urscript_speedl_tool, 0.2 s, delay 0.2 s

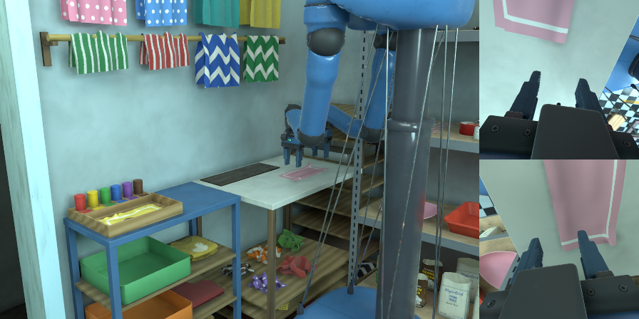R 377 502 2092, 0 100 0, -73 0 69, 52. L 228 503 1934, 0 100 0, 73 0 -69, 52. Base. Camera 1323, 0 24 97, 100 1 0

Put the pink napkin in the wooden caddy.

speedl(in_tool([0.000, 0.000, 0.000, 0.00, 0.00, 0.00]), a=5) # right
rq_move(113) # right
speedl(in_tool([0.000, 0.000, 0.000, 0.00, 0.00, 0.00]), a=5) # left
rq_move(114) # left
set_base([-0.005, -0.093, 0.00])
